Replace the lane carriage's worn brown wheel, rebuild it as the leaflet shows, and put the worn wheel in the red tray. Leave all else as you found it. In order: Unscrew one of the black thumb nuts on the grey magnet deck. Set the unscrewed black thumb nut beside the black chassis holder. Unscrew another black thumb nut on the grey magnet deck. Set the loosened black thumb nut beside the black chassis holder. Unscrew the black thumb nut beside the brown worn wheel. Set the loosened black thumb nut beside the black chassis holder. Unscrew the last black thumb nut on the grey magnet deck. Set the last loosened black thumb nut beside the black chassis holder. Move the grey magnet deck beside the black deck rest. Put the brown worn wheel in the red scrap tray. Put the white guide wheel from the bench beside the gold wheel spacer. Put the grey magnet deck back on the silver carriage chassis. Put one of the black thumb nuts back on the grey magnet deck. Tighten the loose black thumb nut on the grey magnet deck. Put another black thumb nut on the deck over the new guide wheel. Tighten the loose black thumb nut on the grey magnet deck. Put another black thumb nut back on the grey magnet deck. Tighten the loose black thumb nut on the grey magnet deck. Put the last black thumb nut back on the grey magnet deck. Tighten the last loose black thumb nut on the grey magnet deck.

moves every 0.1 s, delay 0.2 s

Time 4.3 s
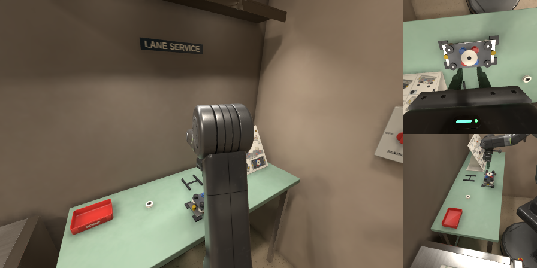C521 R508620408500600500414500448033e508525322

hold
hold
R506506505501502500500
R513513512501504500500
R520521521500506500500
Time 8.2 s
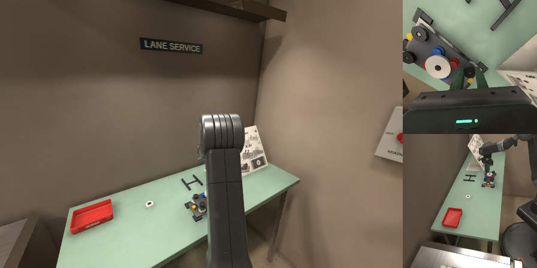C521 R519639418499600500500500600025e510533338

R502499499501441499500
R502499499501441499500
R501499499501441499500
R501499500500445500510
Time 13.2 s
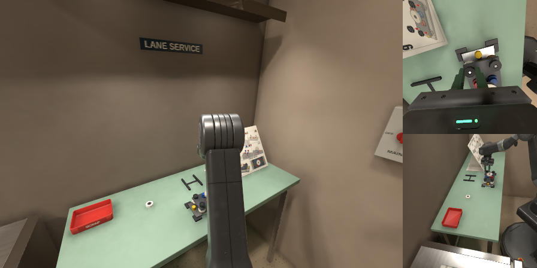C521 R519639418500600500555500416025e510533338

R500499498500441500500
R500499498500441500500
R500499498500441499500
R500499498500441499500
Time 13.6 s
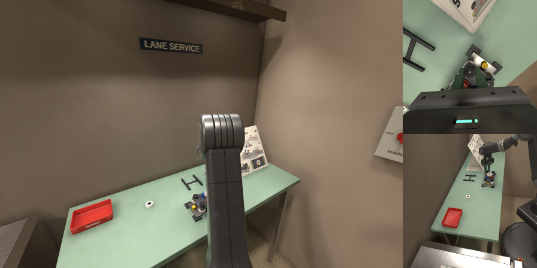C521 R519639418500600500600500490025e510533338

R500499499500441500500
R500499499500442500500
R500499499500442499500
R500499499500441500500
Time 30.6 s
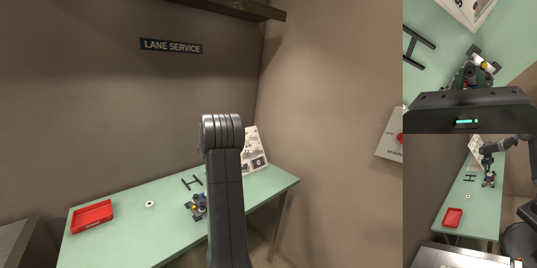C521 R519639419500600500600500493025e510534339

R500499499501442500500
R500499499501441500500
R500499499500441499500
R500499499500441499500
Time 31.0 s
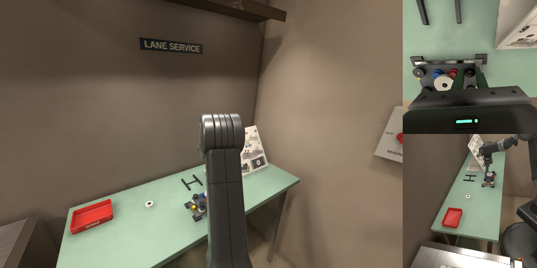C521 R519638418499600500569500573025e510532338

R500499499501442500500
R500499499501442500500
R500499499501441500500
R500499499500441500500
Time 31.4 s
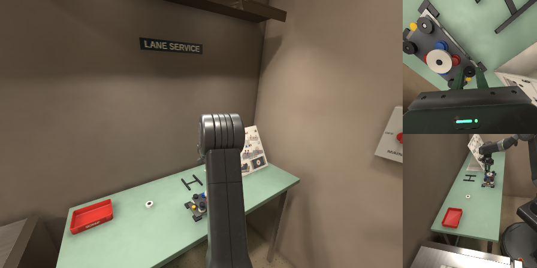C521 R519638418500600500487500599025e510532338

R500499499500442500500
R500499499500442500500
R500499498500445500500
R500498498500466500500
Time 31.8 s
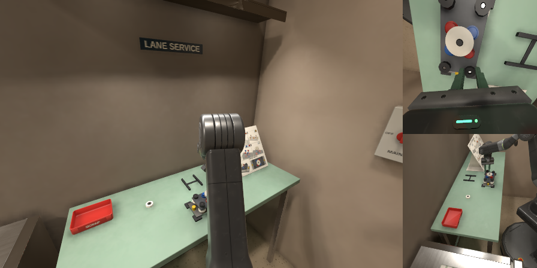C521 R519638418500600500415500552025e510532338

R500497498500488500500
R500497498
hold
hold
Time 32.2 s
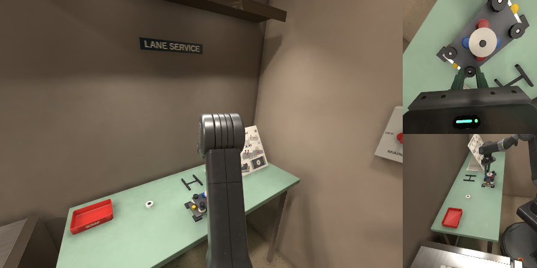C521 R519637418500600500401500513025e510532337

R500492499500512500500
R501486497500526500500
R502483491500539500500
R505484484500549500500
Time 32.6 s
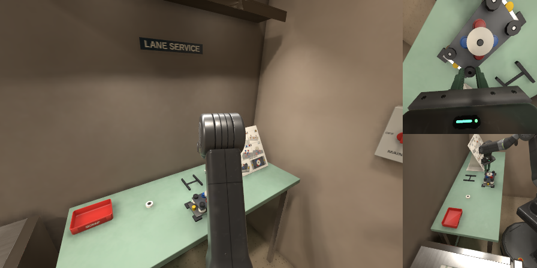C521 R519634417500600500405500531025e510531336

R508490472500553500500
R510496461500554500500
R511498456500554500500
R511500456500554500500
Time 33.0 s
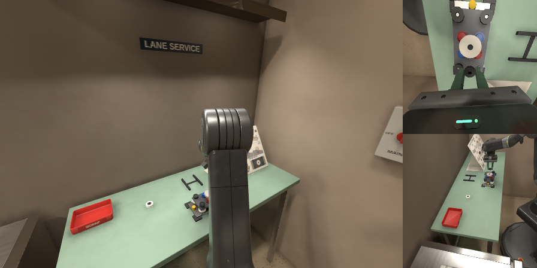C521 R522630406500600500454500589025e512526325

R510504460500554500500
R509509466499555501500
R506521478499555501500
R502532491499553500500
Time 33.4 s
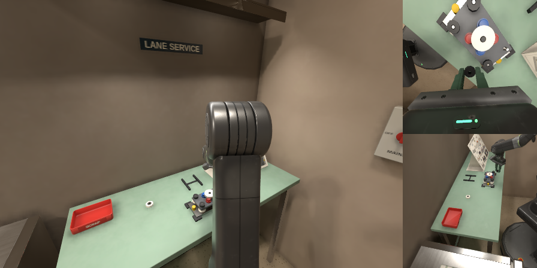C521 R526633391500600501534500594025e514522315

R500536498500548500500
R500533499500541500500
R500522499500526500500
R500511500500511500511
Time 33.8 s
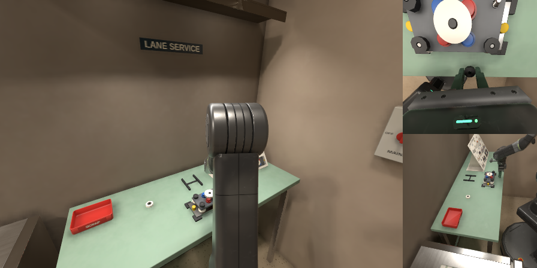C521 R527648388500600500588500548025e514525323

R500504499
R500501499501501500500
hold
hold
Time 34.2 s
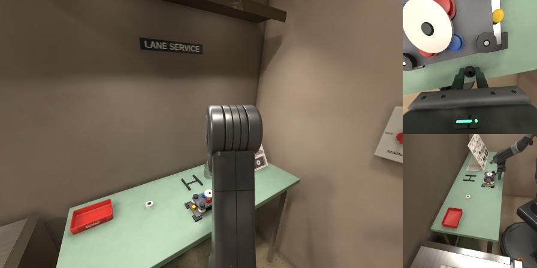C521 R527651388500600500592500538027e513526325

hold
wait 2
R500492499500510500500
R500483499499522500497
R500474499500534500500
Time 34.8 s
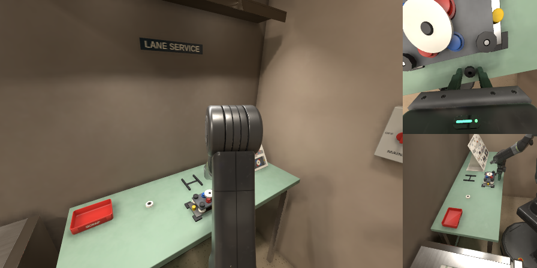C521 R527651388500600500593500537036e513526324

R500468499500544500500
R499466500500548501500
R495470502500549501500
R485479506500549500500
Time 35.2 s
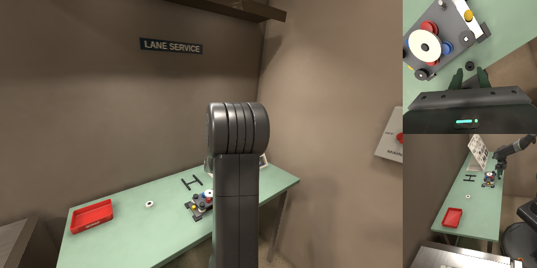C521 R527638387500600500598500481033e514521314

R473489511500549500500
R465496514499549500500
R462499516500549501500
R461500516500549501500
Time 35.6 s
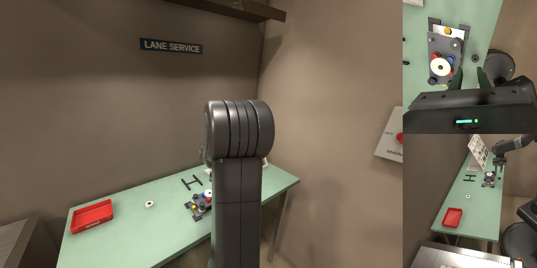C521 R518631392500600500560500420033e511523315

R461500516500549501500
R463501515500549500500
R467504513500549500500
R477513509501549501500
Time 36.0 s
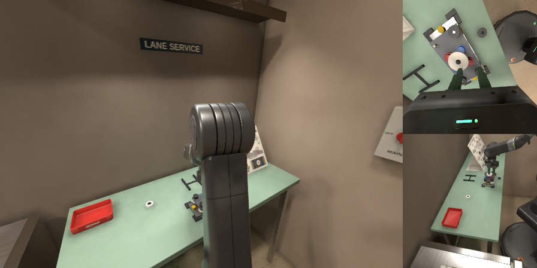C521 R501631400500600500490500401033e505525321

R488521505501547501500
R496519501500539500500
R500512500500528500467
R501505499501515500500
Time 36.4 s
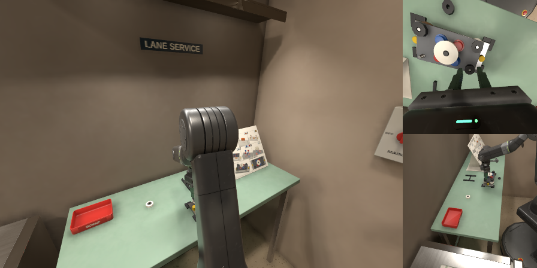C521 R493638403500600500427500431033e501528327

R501501498501506500500
hold
hold
hold
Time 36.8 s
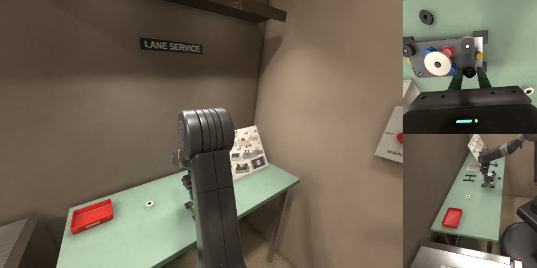C521 R493640403500600500415500448030e501528327

hold
hold
R500499499500475500500
R500499499500450500500
R500499499500441500500
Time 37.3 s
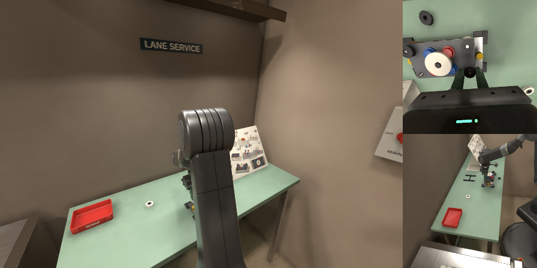C521 R493640403500600500423500436026e501528327

R500499499500441500500
R500499499500441500500
R500499499500441500500
R500499499500441500500
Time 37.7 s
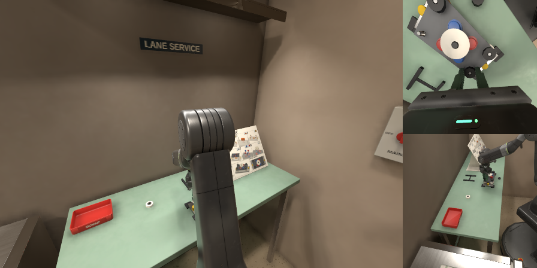C521 R493639402500600500501500400026e501527326

R500499498500441500500
R500499498500441500500
R500499498500441500500
R500500498500441500500
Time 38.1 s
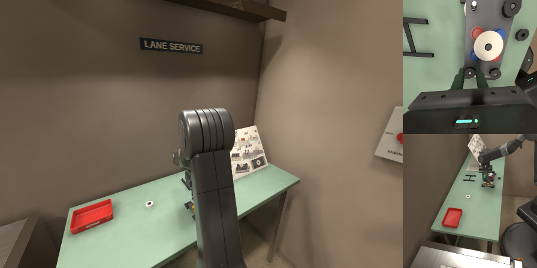C521 R493639402500600500579500438026e501527326

R500500498500441499500
R500500498500441500500
R501500498500441500500
R501500498501441500500
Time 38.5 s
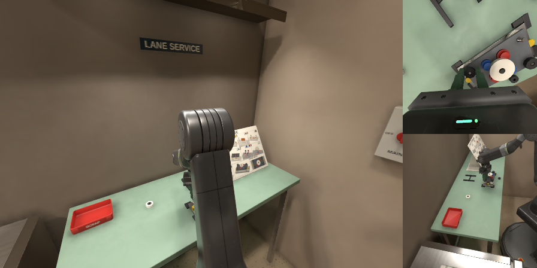C521 R492640403500600500597501523026e501529328

R501500498500441500500
R501500498500441499500
R501500498501441500500
R501500498500441500500
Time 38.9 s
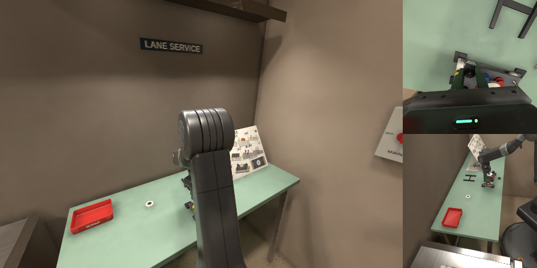C521 R492640403500600500543500590026e501528328

R502500498501441499500
R502500499501441500500
R502500499500441500500
R501500499501441500500
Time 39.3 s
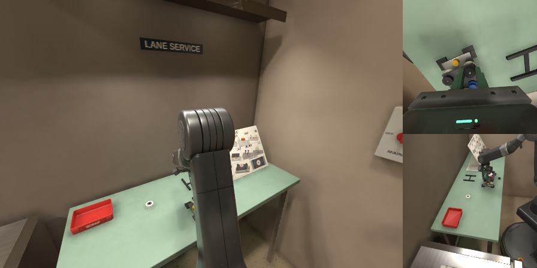C521 R492640403499600500456500590026e501528328

R501500499501441500500
R501500499501441500500
R501500500501445500510
R501500500501465500507
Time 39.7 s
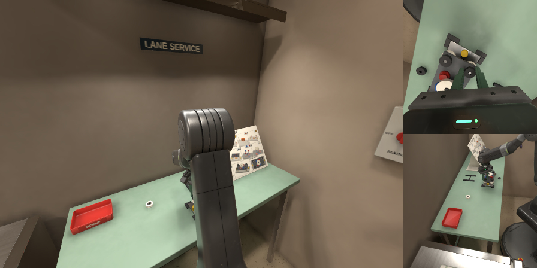C521 R492640403500600500402500522026e501528328

R501500500500487500500
R501500500500497500500
hold
hold
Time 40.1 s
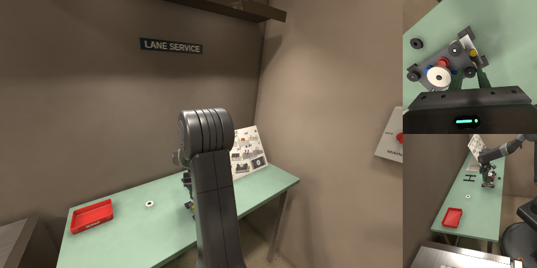C521 R493640403500600499401500490033e501529328

hold
hold
R500499499501525500500
R500499499501550500500
R500499499500558501500
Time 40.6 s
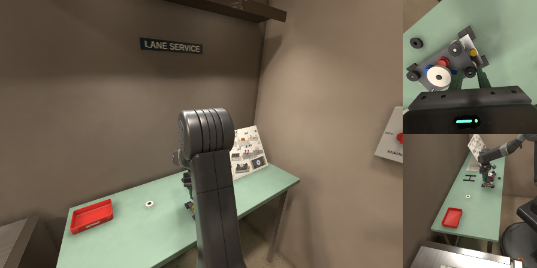C521 R493640403500600500400500505033e501528328

R501500499500559501500
R501500499500559500500
R500499499500559500500
R500499499500559500500
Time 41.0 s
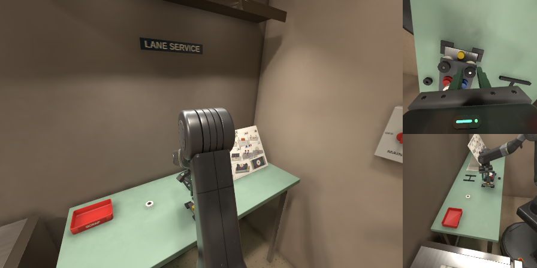C521 R493641403500600500441500581033e501528327

R501499499500559500500
R501499499500559500500
R500499499500559501500
R500499499500559501500
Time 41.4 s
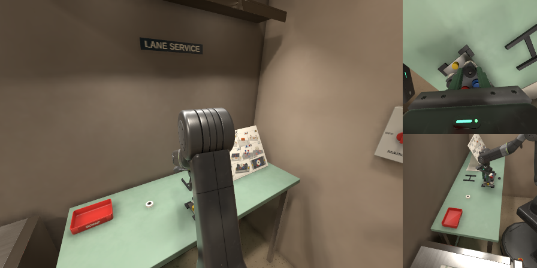C521 R493640403500600500526500597033e501528327

R501500499500559500500
R501500499500559500500
R500499499500559501500
R500499499500559501500
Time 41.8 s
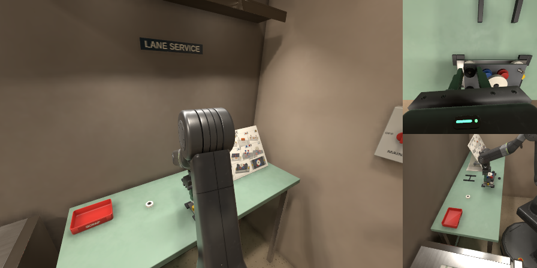C521 R493641403500600500592500540033e501528327

R501499500500559500500
R501499500500559500500
R500499499500559501500
R500500498500559501500
